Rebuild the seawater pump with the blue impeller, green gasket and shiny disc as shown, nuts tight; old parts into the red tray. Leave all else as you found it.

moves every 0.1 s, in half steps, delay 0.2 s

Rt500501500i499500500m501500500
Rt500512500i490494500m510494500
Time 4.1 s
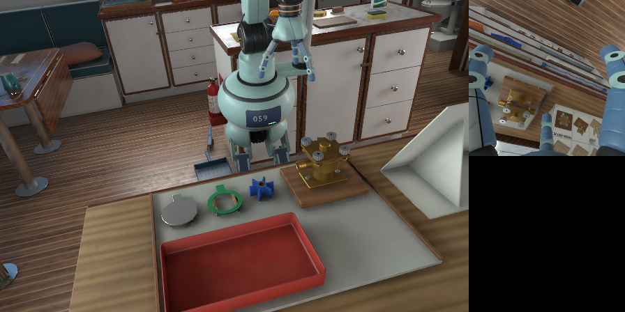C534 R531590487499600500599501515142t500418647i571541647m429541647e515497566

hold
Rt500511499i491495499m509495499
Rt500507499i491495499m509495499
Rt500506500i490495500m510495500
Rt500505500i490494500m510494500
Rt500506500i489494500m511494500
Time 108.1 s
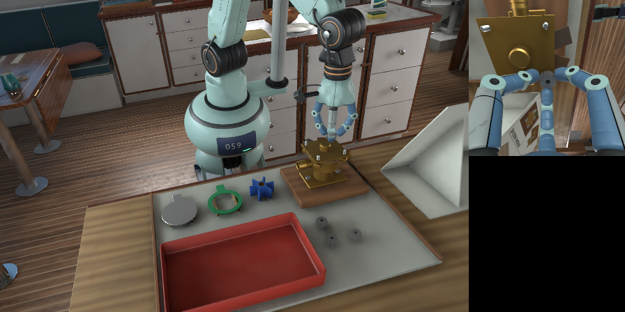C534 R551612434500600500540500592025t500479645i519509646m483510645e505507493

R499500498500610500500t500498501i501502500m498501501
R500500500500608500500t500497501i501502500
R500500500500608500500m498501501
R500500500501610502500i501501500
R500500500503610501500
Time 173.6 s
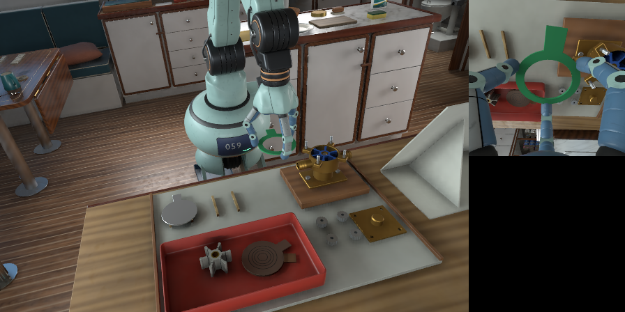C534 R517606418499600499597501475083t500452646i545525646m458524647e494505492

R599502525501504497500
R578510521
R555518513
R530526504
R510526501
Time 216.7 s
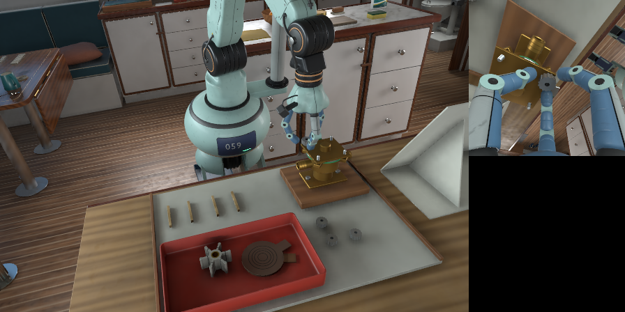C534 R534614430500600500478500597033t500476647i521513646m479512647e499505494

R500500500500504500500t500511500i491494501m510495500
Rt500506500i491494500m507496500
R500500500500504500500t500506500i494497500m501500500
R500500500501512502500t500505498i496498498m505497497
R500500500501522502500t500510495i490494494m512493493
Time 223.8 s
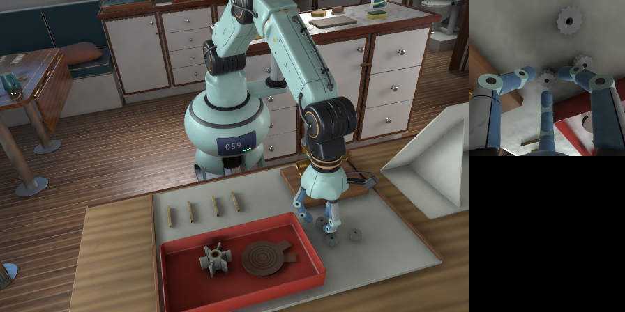C534 R536640387500600500429500430037t500474647i523513647m477513647e509536458

hold
Rt500513500i490494500m510494500
hold
Rt500509500i490494500m510494500
Rt500504498i494497498m505497498
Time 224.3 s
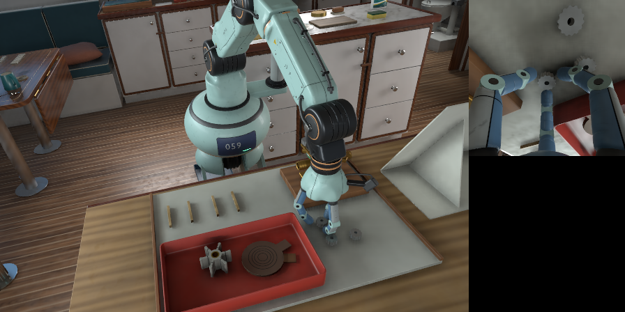C534 R536641387500600499429500430027t500480647i519511647m481511647e509536458

Rt500509495i488493493m511494493
R500500500t500514492i482490488m517491489
R500488500i482490488m517491489
R500472500m516492491
R500452500500496500500
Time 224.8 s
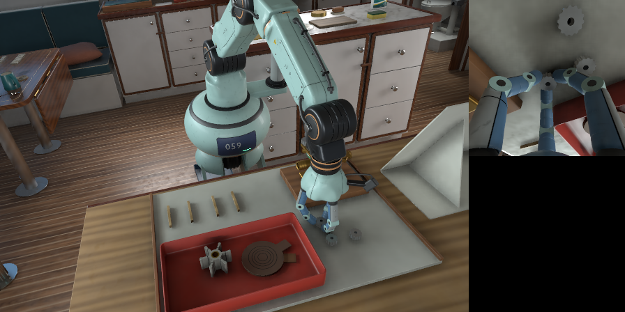C534 R536640387500600500429500430017t500485646i515509647m485508646e509536458

R500436500500486500500i483489490
R500432500500456500500
R502434499500426500500
R502444499501406502500
R501454502501396502500
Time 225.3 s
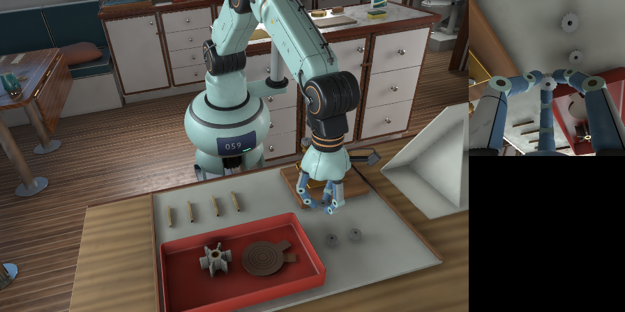C534 R536626387500600499447499415017t500485646i515509646m485508646e508531462

R502458504500392500500
R504460507500390500500
R507464512500392500500
R510468515500390500500
R513470520500390500500
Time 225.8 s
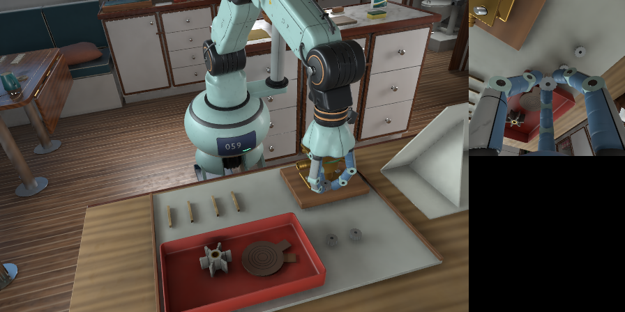C534 R537614388500600499541499409017t500485646i515509646m485508646e507526465

R514476525501390502500
R516480530501390502500
R519486531500392500500
R520490532500392500500
R520494532500392500500
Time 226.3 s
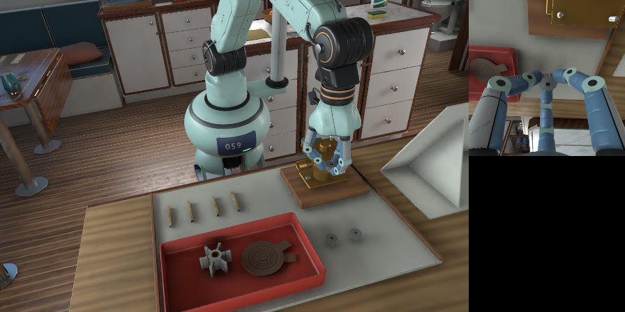C534 R541607395500600500599500488017t500485646i515509646m485508646e507522470

R521498534500390500500m517493491
R520500532500390500500
R520500532500392500500
R519498535500392500500
R522500540500392500500
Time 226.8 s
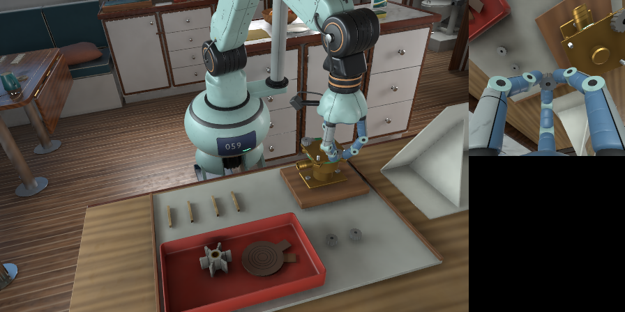C534 R546606403500600499563501578017t500485646i516509646m486508646e508517476

R526500543500398500500
R527502545502420499500
R526504543502442499500
R518510529500468500500
R509518516500488500500
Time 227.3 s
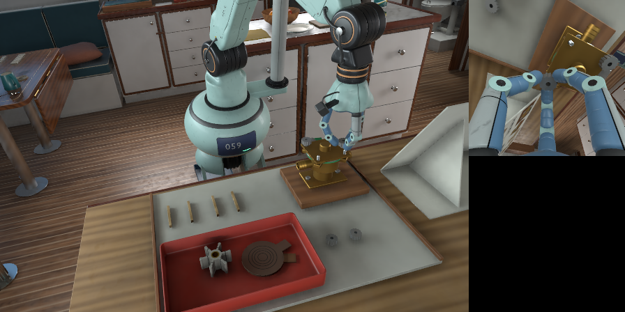C534 R553606415500600500480500598017t500485646i516509646m486509646e509514482

R503514505
hold
R500500500
hold
hold
R499502498
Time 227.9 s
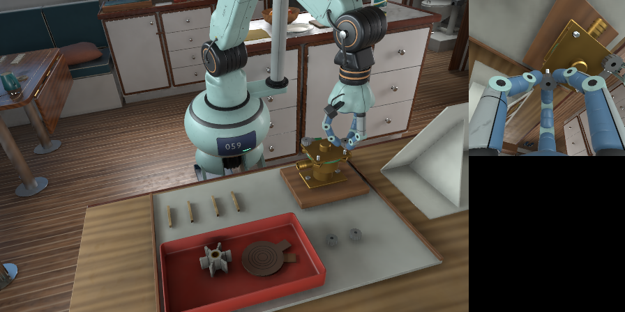C534 R555609418500600500470500595017t500485646i516509646m486509646e510513483

R498504496
R499504498
R500506500
R500510500
R500514500i482489489m516492491
R500516500
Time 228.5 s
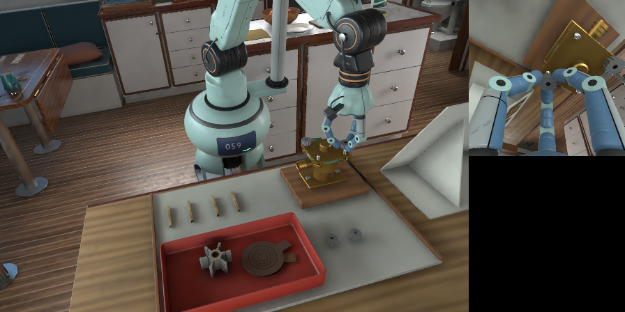C534 R555610417500600500470500595017t500485646i516509646m486509646e510513483

R500514500500504500500
R500508500500532500500
R500504500500566500500
R499502498500592500500
R500502500500606500500
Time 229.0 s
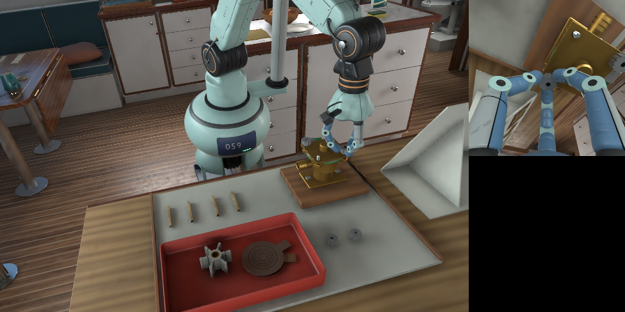C534 R555613417500600500487500599017t500485646i516508646m486509646e511514482

R500502500500612500500
R500502500500614500500
R500500500500616500500t501512494i481491489m515491492
R502500499502614499500
R502502499502612499500
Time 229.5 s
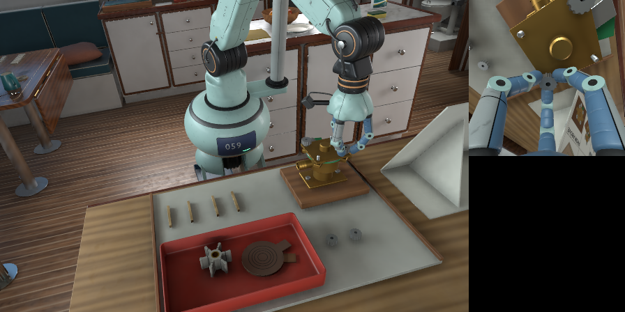C534 R554613417500600499577500564017t500485646i516508646m486509646e510514482

R502502499500616500500
R502500499500614500500
R502500499500612500500
R502500499500616500500
R504500498500616500500
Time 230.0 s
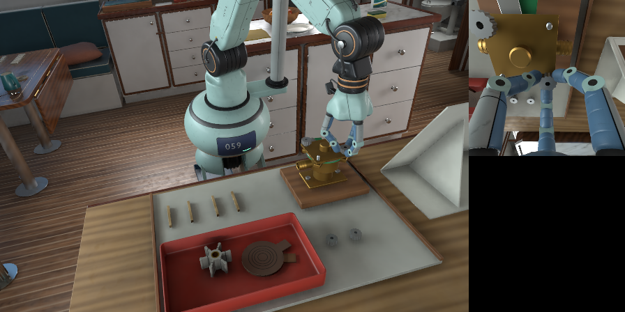C534 R554613417500600500593500464017t500484646i516508646m486508646e510514482

R504500498502616499500
R503500496500614500500
R503500496500612500500
R503500496500612500500
R503500496500614500500
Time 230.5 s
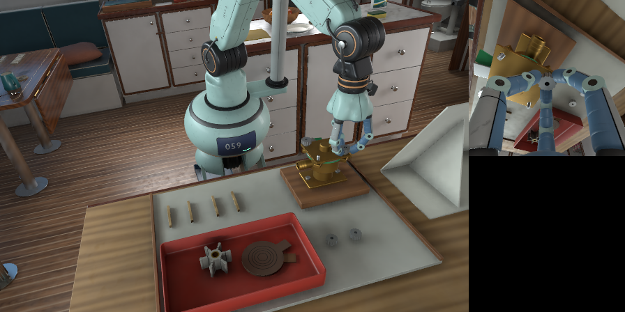C534 R554613418499600500513500401017t500483646i515508646m485507646e511514482

R501500497500614500500
R501500497500614500500
R501500497498614501500t501514493m516494491
R501500497498614501500
R500500496500614500500
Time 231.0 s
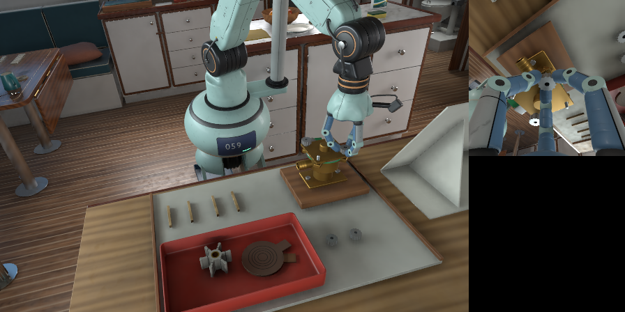C534 R554613418500600501419500441017t500483646i515508646m485507646e511514482

R500500496500614500500
R500500496500612500500t501513494i483490490
R499500498500600500500
R499500498500582500500
R499500498498548501500
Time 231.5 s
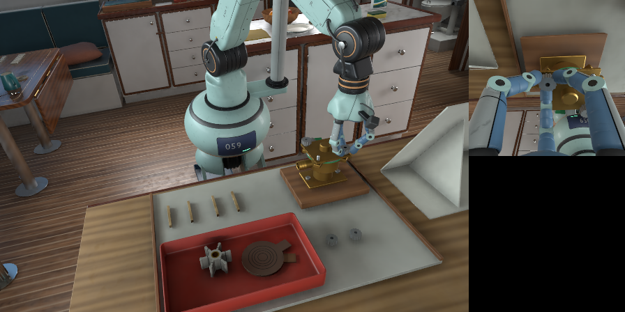C534 R555614417500600500409500541017t500484646i515509646m485508646e511514482

hold
R499500498500502500500
hold
Rt501509496i487492493m513495494
R499500498500498500500t500503499i495497498m505498498
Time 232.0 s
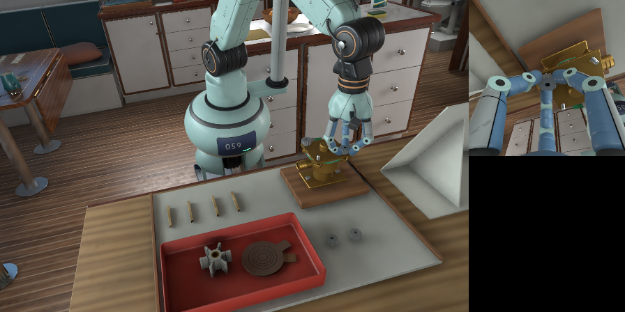C534 R555614417500600500425500566017t500484646i515508646m485508646e511514482

R499500498500490500500t500499500i501500500m499500500
R499498498500462500500t500497500i503502500m497502500
R499496498500432500500t500495500i504502500m496503500
R497492499500408500500t500493500i505503500m496504500
R498492501500394500500t500495500i504502500m497504500
R499494503500388500500m499502500
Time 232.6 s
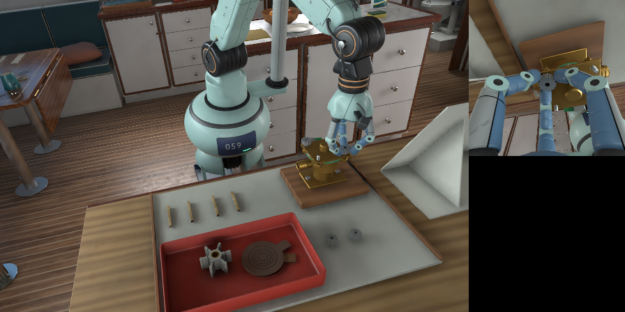C534 R555613417500600500410500544024t500481646i517510646m481509646e510514482

R500496500499386498500
R500498500499388498500
R500500500500384500500
R500500500500386500500
R500500500500386500500
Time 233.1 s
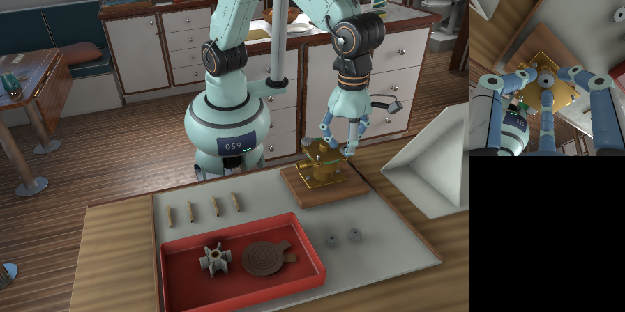C534 R554612417500600500417500445033t500476646i521512646m479513646e510514482

R500500500499386498500
R500500500499386498500
R500500500500384500500
R500500500500388500500
R500500500500386500500
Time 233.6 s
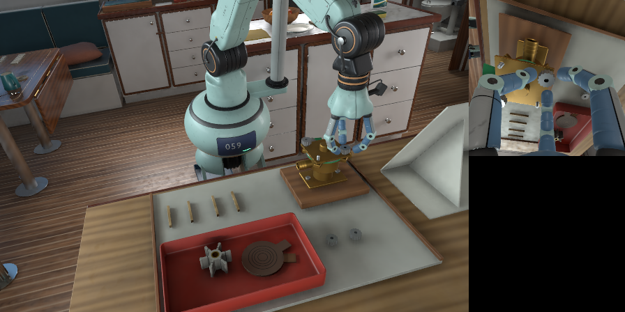C534 R554612417500600500509500400033t500476646i521512646m479513646e510514483

R500500500500386500500
R500500500500386500500
R500500500499386498500
R500500500499386498500
R500500500498384501500
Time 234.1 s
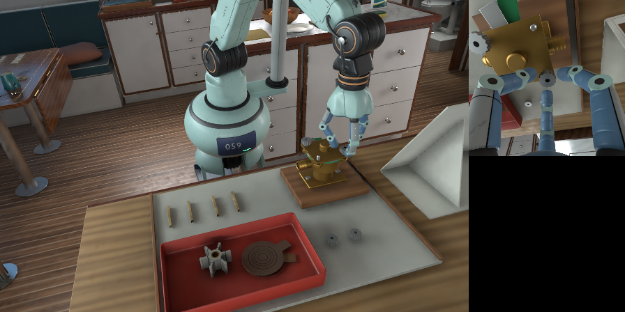C534 R554612417500600500591500460033t500476646i521512646m479513646e510514482

R500500500498388501500
R500500500500386500500
R500500500500388500500
R500502500500386500500
R500504500500386500500
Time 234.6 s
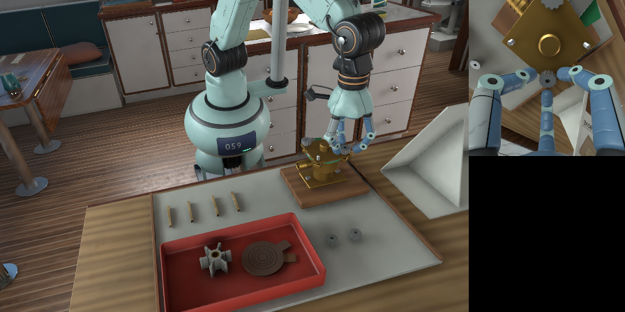C534 R554612417500600500580500560033t500476646i521512646m479513646e510514482

R500506500499388498500
R500508500499402498500
R500506500500418500500
R500504500500452500500
hold
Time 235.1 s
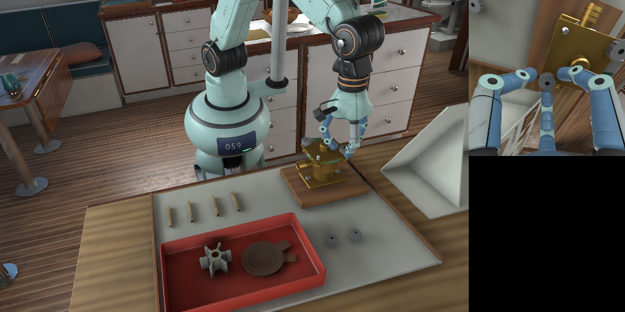C534 R554613417500600500490500599033t500476646i521512646m479513646e510514482

hold
R500498500500500500500
hold
R500500500t500505500i496498500m505497500
R500500500500502500500t500511500i491495500m510494500
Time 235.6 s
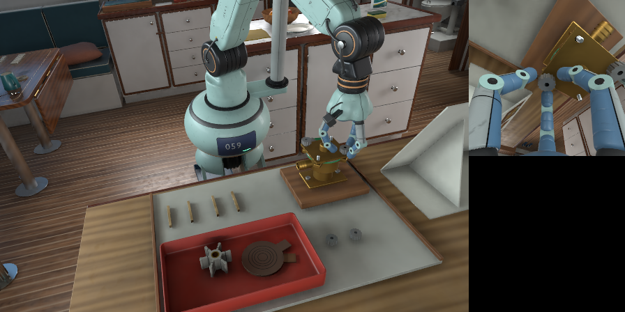C534 R554613417500600500469500595033t500476646i521512646m479513646e510514482

Ri491495500
R500500500500504500500t500503499i496498498m504497498
R500502500500506500500t500504496i493496495m509494494
R500502500500510500500t500507495i490494493m512492492
R500500500500520500500i491495495m511493494
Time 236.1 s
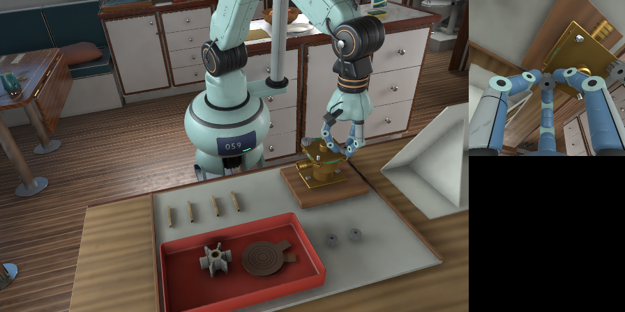C534 R554613417500600500470500595020t500483647i516509647m484510648e510514482

R499498498500546500500m510493494
R499498498500570500500m509493495
R499498498500590500500i491495496m510492494
R499498498500606500500t500509496i489494495m512491493
R499498498501610502500t500510495i487493493m513489491
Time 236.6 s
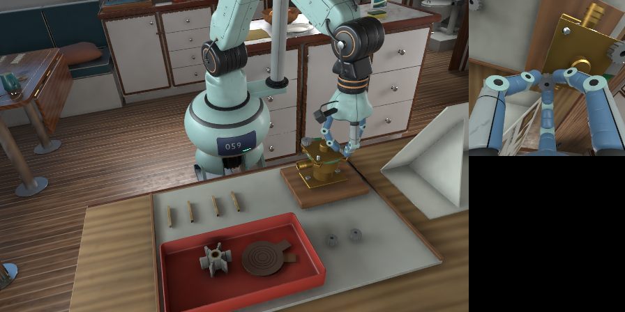C534 R554613418500600500503500600019t500483645i515508645m485510646e510514482

R499498498501610502500t500511495i486493492m514489491
R499498498500612500500
R499498498500614500500t500510495
R499498498500612500500
R499498498500614500500
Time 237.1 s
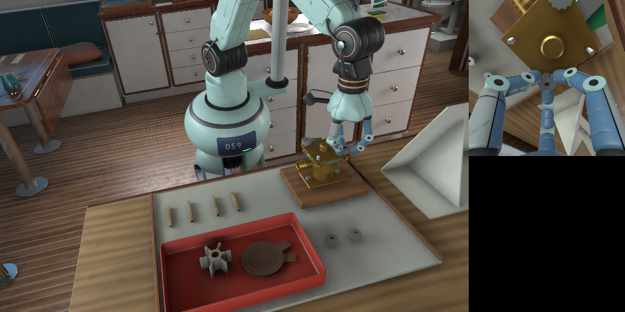C534 R554614418500600500587500550018t500484645i515509645m486510646e510514482

R499498498500614500500m513488492
R499498498500612500500
R499498498500612500500
R499498498502612499500
R499498498502612499500
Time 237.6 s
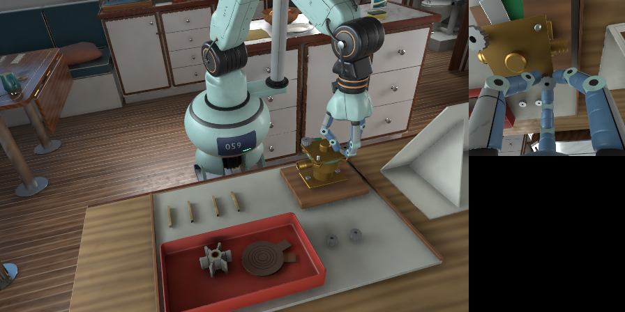C534 R554614418500600500586500449018t500483645i515508645m486509645e510514482

R497498499501614502500
R497498499501614502500
R499498498500612500500m511489492
R498498501500612500500
R498498501500614500500
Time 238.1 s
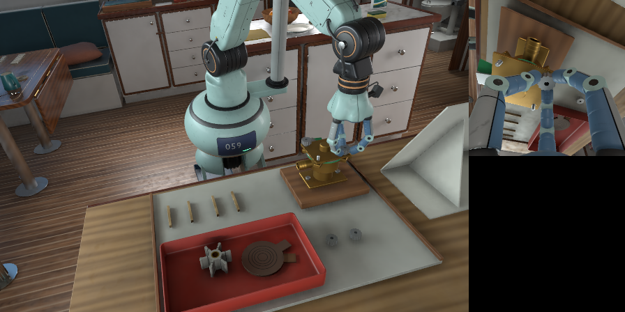C534 R554614417500600500498500400018t500483645i515508645m486509645e511514482

R500498500500612500500
R500498500500612500500
R500498500500612500500
R500498500500612500500t500512494i488494494
R500498500500612500500
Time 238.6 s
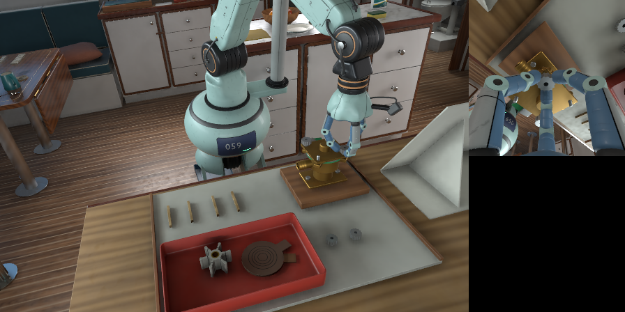C534 R554614417500600500412500452018t500483645i514508645m485508646e510514482

R500498500501610502500
R500498500501600502500
R500498500500582500500
R500498500500546500500i489492494m514489492
R500498500500516500500
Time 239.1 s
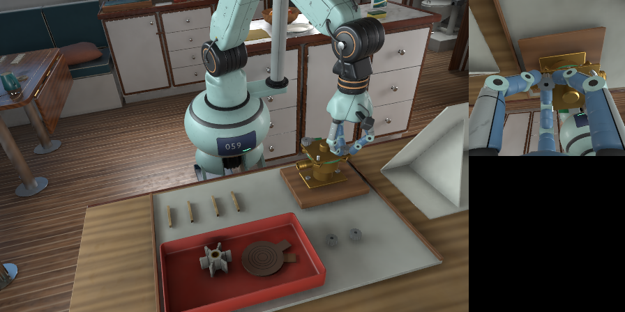C534 R554614417500600500409500541018t500483645i514509645m484508646e511514482

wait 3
Rt500510496i491494495m511491493
Rt500507497i494495497m508492495
hold
hold
R499498498t500504498i497497498m504496497
R499496498500492500500t500501500i499500500m501500500
R502496499500464500500t500498500i502501500m498501500
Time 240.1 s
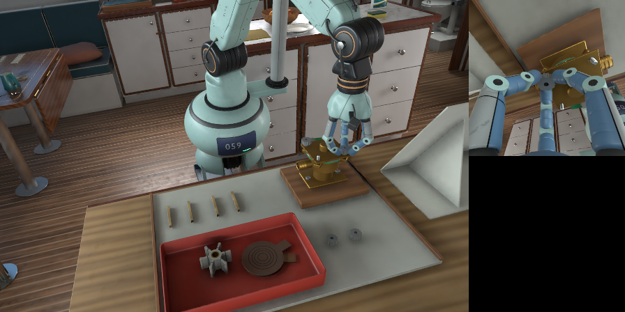C534 R554614418500600500425500566019t500483646i515508645m484508646e510514482

R500494500500434500500t500496500i503502500m497502500
R500492500500408500500
R500492500500394500500
R500494500499388498500t500498500i502501500m499501500
R500498500499386498500i503501500m499501500
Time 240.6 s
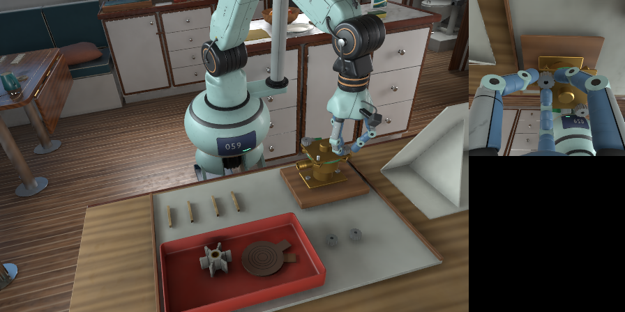C534 R554612417500600500401500517026t500478646i517510645m481510646e510514482

R498500501500386500500t500498501i503501501
R500500500500386500500i502501501m499501500
R500500500500384500500i501501501
R500500500500386500500
R500500500500386500500
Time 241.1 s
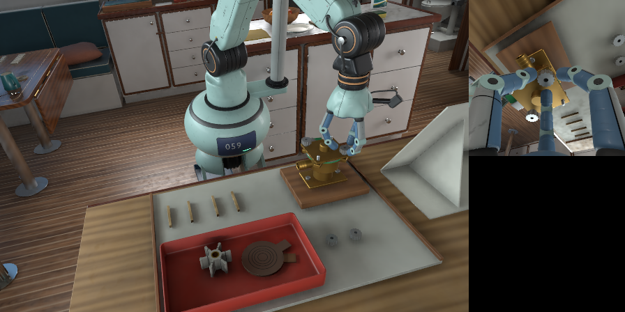C534 R554611417500600500438500422031t500476647i521511646m480511646e510514482

R500500500499386498500
R500500500499384498500
R500500500500386500500
R500500500500388500500
R500500500500386500500
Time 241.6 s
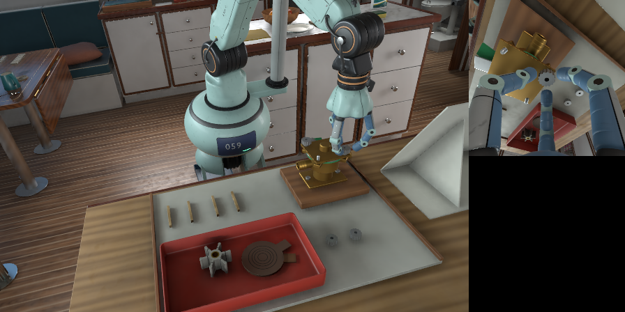C534 R554611417500600500539500408032t500476647i521512647m479512646e510513483

R500500500500386500500
R500500500498386501500
R500500500498386501500
R500500500500386500500
R500500500500386500500
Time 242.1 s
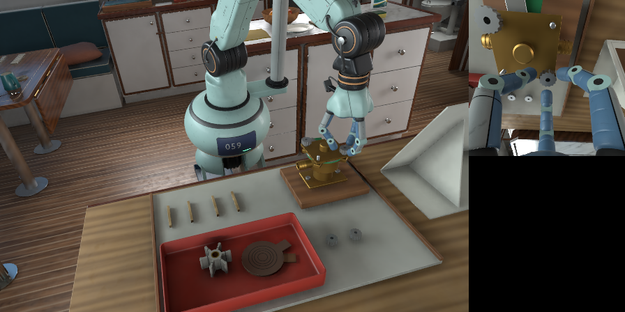C534 R554612417500600500599500490032t500476647i521512647m479512646e510514482

R500500500500386500500
R500500500500384500500
R500502500499386498500
R500506500499386498500
R500508500500388500500
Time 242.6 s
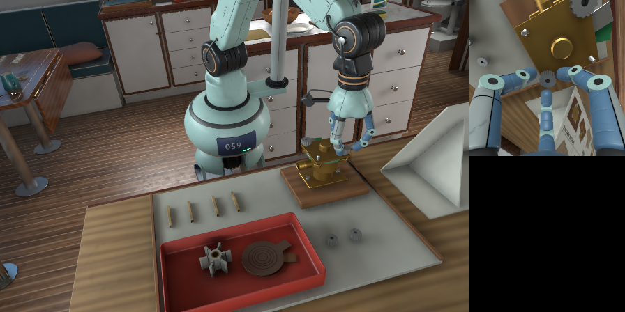C534 R554612417500600500557500582032t500476647i521512647m479512646e510514482

R500508500500398500500
R500504500500418500500
R500502500500452500500
hold
hold
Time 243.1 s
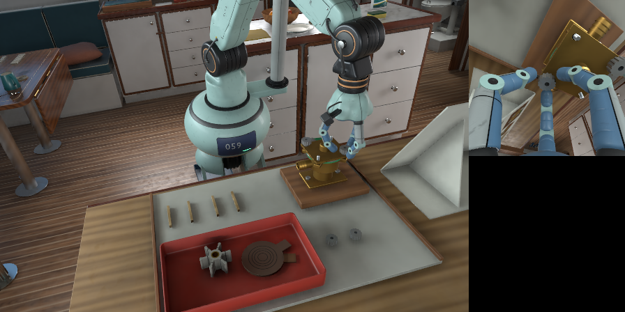C534 R554613417500600500472500596032t500476647i521512647m479512646e510514482

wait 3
R498502501
hold
R500500500
hold
hold
